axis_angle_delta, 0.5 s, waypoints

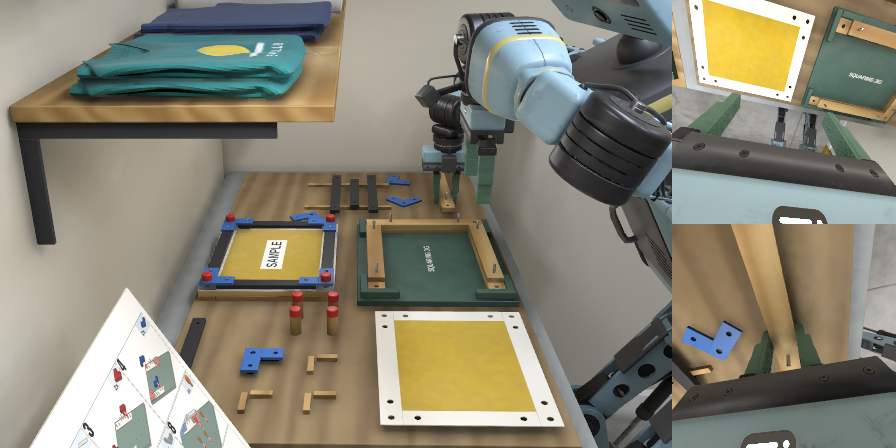R 370 -406 27, 0 0 -100, -100 0 0, 29. L 396 174 276, 0 0 -100, 0 -100 0, 110. Base. Camera 576 1239 655, 3 -92 -39, -100 -3 -1

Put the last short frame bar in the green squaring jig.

right position: 0.1 2.6 6.8; rotation: 0.00 0.06 1.00 6.9; gripper: 0.0
left position: 3.7 3.3 -7.1
base: 0.0 0.0 0.0
